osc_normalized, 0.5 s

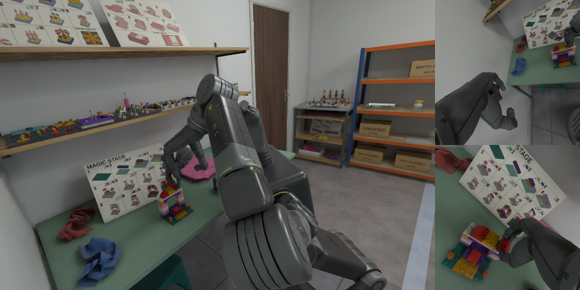R 424 -276 137, 2 0 -100, 64 -76 1, 26, tips 16 24 124, 24 65 125, 7 65 125, -10 43 56, -22 42 51. L 339 150 402, 0 0 -100, -94 35 0, 28, tips 16 -17 106, 16 -77 107, 6 -44 74, -10 -40 66, -21 -39 60. Base. Camera 316 651 648, -12 -93 -34, -98 16 -9

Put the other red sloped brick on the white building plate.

[0.032, 0.015, -0.010, 0.004, 0.023, 0.014, 0.77, 0.000, 0.000, 0.000, 0.000, 0.000, 0.000, 0.000, 0.000, 0.000, 0.000, 0.000, 0.000, 0.000, 0.000, 0.000, 0.000, 0.000, 0.000, 0.000, 0.000, 0.000, 0.42, 0.000, 0.000, 0.000, 0.000, 0.000, 0.000, 0.000, 0.000, 0.000, 0.000, 0.000, 0.000, 0.000, 0.000, 0.000, 0.000, 0.000, 0.000]
